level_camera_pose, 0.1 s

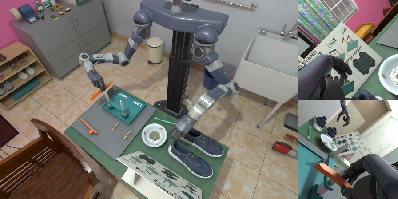R -372 851 744, 15 89 -43, 64 -42 -64, 5, tips 15 37 124, 24 57 126, 6 57 125, -10 41 57, -22 42 51. L 109 837 390, -21 97 -15, 77 26 58, 48, tips 15 -15 124, 24 -78 125, 6 -78 125, -10 -40 66, -21 -39 60. Base. Camera 1039, -4 80 60, 100 5 0
R407713436515589457564458436005t500500500i500500500m500500500r500500500l500500500 L527709347479597485577526558048t500500500i500500500m500500500r500500500l500500500 B500500500

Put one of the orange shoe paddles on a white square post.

R413702434525583451559447440000t502517494i498491497m500492496l500499500 Lt500499500i500500499l500500499
